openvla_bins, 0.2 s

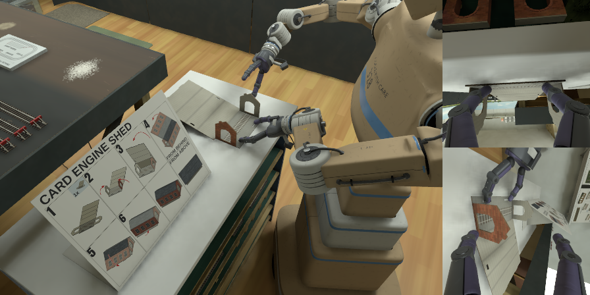R 96 -206 1159, -48 86 -19, -25 -35 -91, 126, tips 0 -75 146, 0 74 147. L 100 -59 1153, -71 8 70, -52 61 -60, 89, tips 0 54 145, 0 -52 146. Base. Camera 807, 0 -69 -72

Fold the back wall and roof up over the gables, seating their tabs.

113 107 147 114 128 144 255 128 128 128 128 128 128 128 128 128 128 128 128 177 128 128 128 128 127 128 128 128 128
